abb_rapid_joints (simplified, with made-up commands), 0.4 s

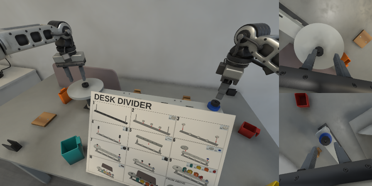R joints 82 26 -63 63 -107 107 144, 566 -200 960, 0 0 -100, -93 36 0, 47. L joints 105 53 -108 61 -80 89 -148, 530 432 952, 0 1 -100, -43 90 1, 47. Torso joints 365. Base. Head 14 38. Camera 124 21 1251, 76 19 -62, 25 -97 0
T_ROB_R: MoveAbsJ [82.1,25.9,-63.3,63.5,-107.3,107.1,144.3], v10, fine, tool0;
T_ROB_R: g_MoveTo 46.6;
T_ROB_L: MoveAbsJ [104.6,52.5,-107.8,61.1,-79.7,88.9,-147.6], v10, fine, tool0;
T_ROB_L: g_MoveTo 46.8;
Set_torso [364.9];
Set_base [0.0,0.0,0.0];
Set_head [14.3,38.0];

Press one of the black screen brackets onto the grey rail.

T_ROB_L: MoveAbsJ [105.8,68.9,-109.0,78.0,-83.6,87.2,-130.6], v300, fine, tool0;
